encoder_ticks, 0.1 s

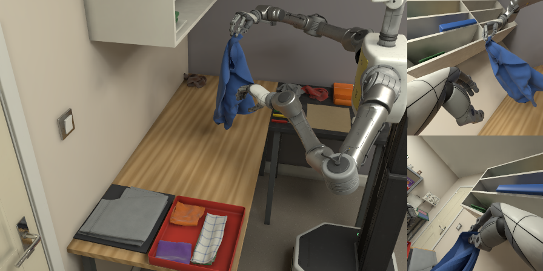R joints 55 69 -33 116 100 -23 -7, 667 -139 602, 39 66 -64, 33 55 76, 0, tips 17 42 134, 26 56 136, 2 53 135, -11 44 128. L joints 22 66 -36 141 10 -38 58, 558 166 423, 52 -37 -77, -63 44 -64, 43, tips 14 -21 134, 25 -80 135, 6 -80 135, -11 -81 132. Torso joints 858. Base. Camera 378 1663 1195, 20 -83 -53, -97 -24 0
2678,2833,1675,3373,3187,1784,1974,0,17,42,134,26,56,136,2,53,135,-11,44,128,2300,2799,1638,3647,2163,1620,2705,43,14,-21,134,25,-80,135,6,-80,135,-11,-81,132,858,0,0,2048

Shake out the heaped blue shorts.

2678,2834,1676,3373,3188,1783,1973,0,23,84,109,18,28,121,6,41,128,-11,47,129,2300,2799,1639,3648,2163,1620,2705,43,14,-21,134,25,-81,135,6,-80,135,-11,-81,132,858,0,0,2048
